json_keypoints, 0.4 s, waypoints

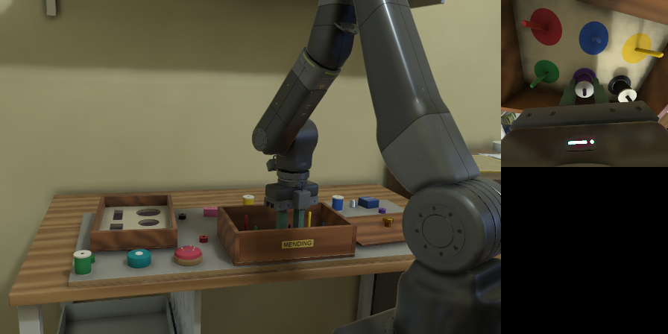R 466 -15 47, 0 0 -100, 0 -100 0, 30. Base. Camera -307 580 421, 82 -52 -22, -53 -85 4
{"arm": {"points": [465.9, -15.6, 167.1, 465.6, 9.7, 47.2, 465.5, -40.3, 47.1]}, "base": [0.0, 0.0, 0.000]}

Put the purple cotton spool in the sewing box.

{"arm": {"points": [465.8, -15.6, 165.4, 465.7, 15.7, 45.5, 465.7, -46.3, 45.4]}, "base": [0.1, 0.0, 0.000]}
